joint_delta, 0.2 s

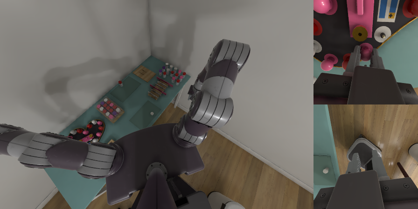R joints 40 8 50 100 0 22 0, 297 -385 204, 0 0 -100, -65 -76 0, 28. L joints 61 68 8 90 1 14 -148, 258 548 40, 0 0 -100, -100 -7 0, 25. Torso joints 808. Base. Head -17 63. Camera 2 -18 884, 43 -13 -89, -30 -95 0

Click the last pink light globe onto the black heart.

R497499500501498500504500 L501517500486499498500475 B500500500
